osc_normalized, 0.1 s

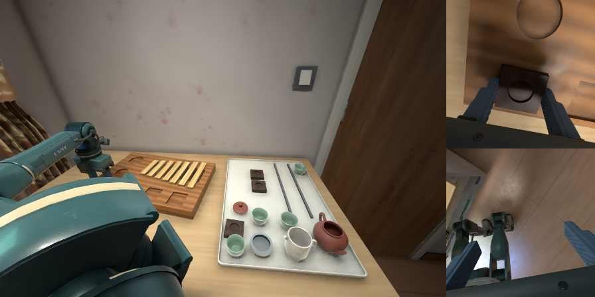R 336 -344 1115, 0 0 -100, 0 -100 0, 110. L 66 735 852, 1 0 -100, 59 -80 0, 55. Base. Head 50 29. Camera 88 69 1269, 57 67 -48, 76 -65 0

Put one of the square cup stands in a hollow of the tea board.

[0.000, 0.000, 0.000, 0.000, 0.000, 0.000, -1.00, 0.000, 0.000, -0.003, 0.000, 0.000, 0.000, -0.19, 0.000, 0.000, 0.000, 0.000, 0.000]
